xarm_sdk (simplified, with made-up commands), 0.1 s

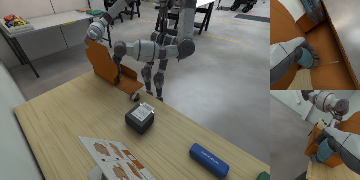R 592 -107 40, 2 27 -96, 0 96 27, 49, tips 22 25 153, 30 94 155, 6 95 154. L 667 100 23, 7 35 -93, -34 89 31, 0, tips 23 -45 153, 30 -63 152, 5 -61 152. Base. Camera 1155 769 643, -53 -52 -67, -69 73 -2
right.set_servo_cartesian([591.6, -106.7, 39.5, 164.1, 0.8, 179.6])
right.set_gripper_position(352)
right.move_thumb(21.7, 24.7, 153.0)
right.move_index(30.1, 93.6, 154.6)
right.move_middle(6.0, 95.3, 154.4)
left.set_servo_cartesian([667.2, 100.4, 23.2, 161.9, 10.4, -162.7])
left.set_gripper_position(0)
left.move_thumb(23.4, -44.8, 153.4)
left.move_index(29.8, -62.9, 152.1)
left.move_middle(5.5, -61.2, 152.3)
base.move(0.0, 0.0, 0.0)

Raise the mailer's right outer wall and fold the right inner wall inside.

right.set_servo_cartesian([592.2, -107.6, 39.0, 164.1, 0.8, 179.1])
right.set_gripper_position(228)
right.move_thumb(21.7, 27.7, 152.3)
right.move_index(30.1, 89.7, 153.9)
right.move_middle(6.0, 93.1, 153.6)
left.set_servo_cartesian([665.6, 102.5, 11.4, 160.6, 10.6, -163.1])
left.move_thumb(25.7, -77.5, 140.1)
left.move_index(29.0, -48.4, 145.7)
left.move_middle(6.3, -55.2, 148.8)
base.move(0.0, 0.1, 0.0)
